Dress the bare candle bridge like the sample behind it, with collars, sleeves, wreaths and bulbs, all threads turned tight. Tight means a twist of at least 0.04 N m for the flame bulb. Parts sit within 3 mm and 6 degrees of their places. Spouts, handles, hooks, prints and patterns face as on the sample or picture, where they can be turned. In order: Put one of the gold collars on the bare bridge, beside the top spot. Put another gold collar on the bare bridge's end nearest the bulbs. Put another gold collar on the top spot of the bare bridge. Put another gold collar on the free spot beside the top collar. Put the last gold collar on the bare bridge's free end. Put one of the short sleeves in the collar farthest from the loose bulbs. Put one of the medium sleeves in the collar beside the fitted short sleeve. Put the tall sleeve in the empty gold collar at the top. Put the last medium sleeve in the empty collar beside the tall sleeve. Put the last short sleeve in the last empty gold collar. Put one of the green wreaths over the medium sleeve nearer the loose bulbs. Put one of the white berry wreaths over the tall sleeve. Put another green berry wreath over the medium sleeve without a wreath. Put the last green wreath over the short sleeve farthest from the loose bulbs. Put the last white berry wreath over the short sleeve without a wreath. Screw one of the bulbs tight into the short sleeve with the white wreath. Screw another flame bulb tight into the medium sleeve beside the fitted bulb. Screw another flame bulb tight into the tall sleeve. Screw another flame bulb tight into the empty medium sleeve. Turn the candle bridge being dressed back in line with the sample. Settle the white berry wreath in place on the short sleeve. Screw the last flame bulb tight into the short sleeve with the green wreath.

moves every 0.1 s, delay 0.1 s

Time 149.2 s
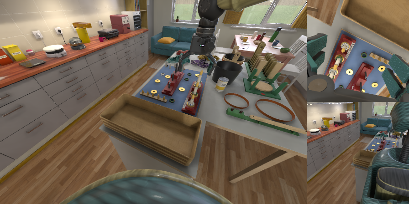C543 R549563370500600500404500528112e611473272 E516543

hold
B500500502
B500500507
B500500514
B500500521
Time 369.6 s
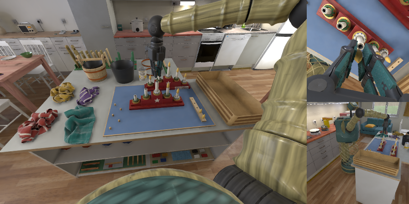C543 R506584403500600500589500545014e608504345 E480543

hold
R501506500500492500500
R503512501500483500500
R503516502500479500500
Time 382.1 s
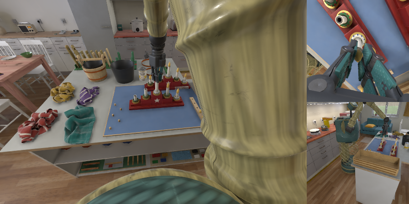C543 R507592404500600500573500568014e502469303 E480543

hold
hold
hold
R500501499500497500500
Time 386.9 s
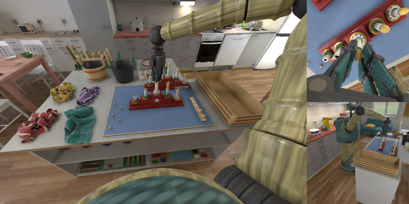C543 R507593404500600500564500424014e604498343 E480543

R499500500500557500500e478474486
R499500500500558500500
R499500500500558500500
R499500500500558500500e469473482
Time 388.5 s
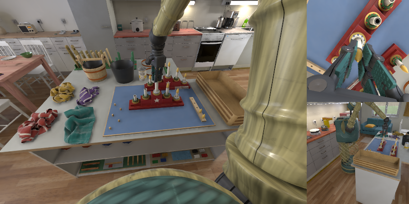C543 R507592404499600499462500593014e539463312 E480543

R500499500500557499500
R500499500500549499500
R499499499501542499500
R499499499501525499500e478504494
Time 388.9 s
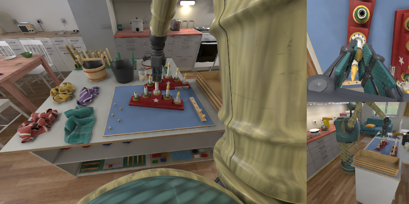C543 R507592404500600500535500594014e517464306 E480543

hold
R502499500500503500500
hold
hold
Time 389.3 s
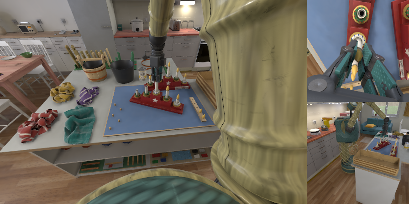C543 R507592404500600500548500588014e513465305 E480543

R500499499500502500490
hold
hold
hold
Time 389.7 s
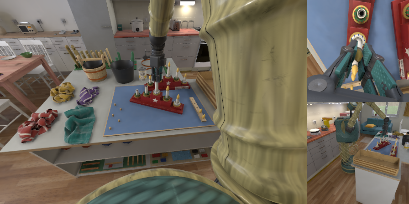C543 R507592404500600500549500587014e513465305 E480543

R500499499500502500500
R500499499500506500500
R500499499500509500500
R500499499500512499500
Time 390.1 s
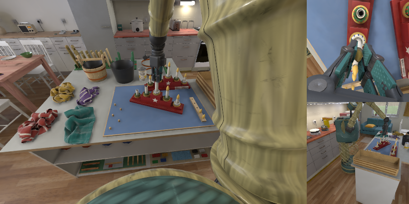C543 R507592404500600500551500586014e512466305 E480543

R500499499500512499500
hold
hold
R500499499500502500519
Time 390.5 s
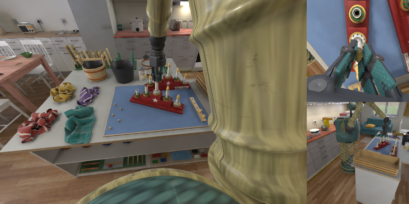C543 R507592404500600500560500580013e508467304 E480543

hold
hold
hold
R500499500
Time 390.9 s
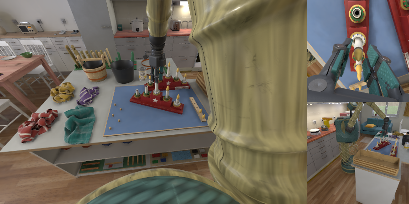C543 R507592404500600500561500579033e508467304 E480543

R500491500
R501481499
R505473497500495500500
R511471495500488500500
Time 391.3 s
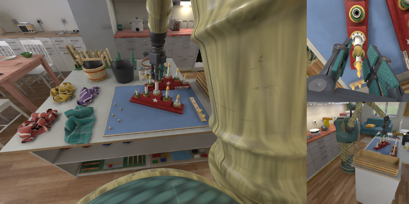C543 R508587403501600500561500579033e508466302 E480543

R521481493500479500500
R530495490500471500500
R537508488499466500500
R539516488499464500500e560491507
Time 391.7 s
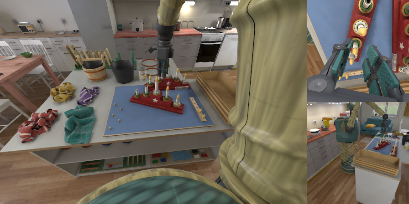C543 R518581400500600500530499595033e521460298 E480543

R538520487500463500500
R538522486500463500500
R538522486500463500500
R538523487500463499500e558504508
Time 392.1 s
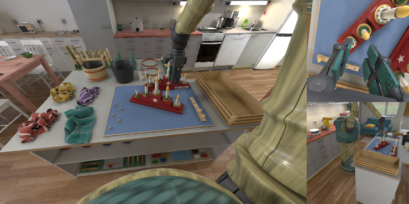C543 R534590394500600500476500597033e546457301 E480543

R538523487500463499500
R538522487500464500500
R538522487500463500500
R538522487500463499500e556514502
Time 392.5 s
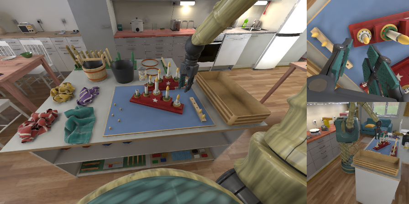C543 R551600389499600500429499570033e572460303 E480543

R538523487500464499500e555517501
R537524487500464499500e547516500
R536524487500464499500e531512500
R535526487500466499500e519509502
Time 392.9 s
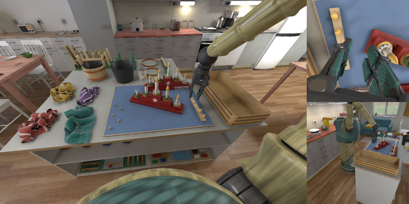C543 R567611383499600500402499522033e595467304 E480543

R532530489500469499500e521512506
R528532490500473499500
R520529494500481499500
R510523497500490499500
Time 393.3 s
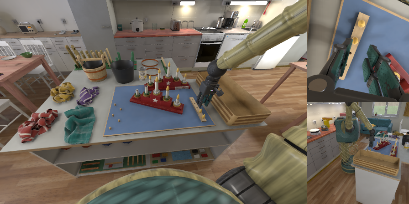C543 R580624379500600500402500479033e607473306 E480543

R501512498
R499503499
hold
hold
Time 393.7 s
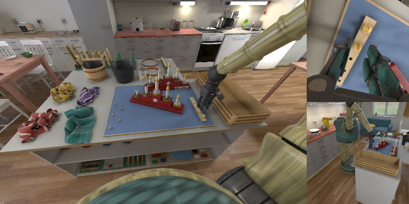C543 R582629378500600500404500473033e609475310 E480543

hold
hold
R499506499
R500514499
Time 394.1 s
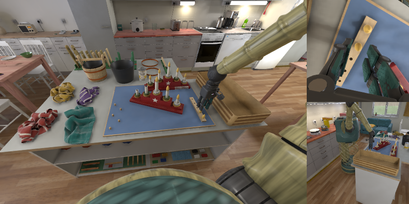C543 R582629378500600500404500473033e608475310 E480543

R500520500
R500521500
R499518499e500509515
R499513500e501507510
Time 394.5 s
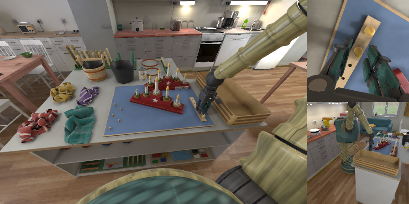C543 R582637378500600500404500474033e606478316 E480543

R500506500e500503505
Re499501502
hold
hold
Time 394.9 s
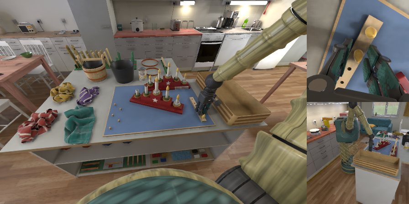C543 R582640378500600500404500474033e606480319 E480543

R500500500500500500479
hold
hold
hold
